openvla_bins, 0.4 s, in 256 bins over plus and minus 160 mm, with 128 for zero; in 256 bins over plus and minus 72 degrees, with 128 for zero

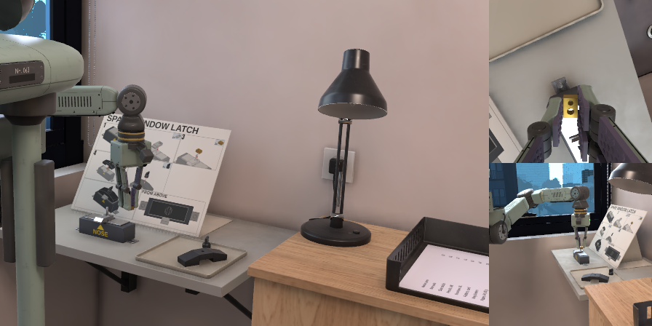R -278 92 1574, -6 98 21, -77 9 -63, 13. Camera 1347, 6 -98 -21

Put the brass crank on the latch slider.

87 124 161 130 94 121 1
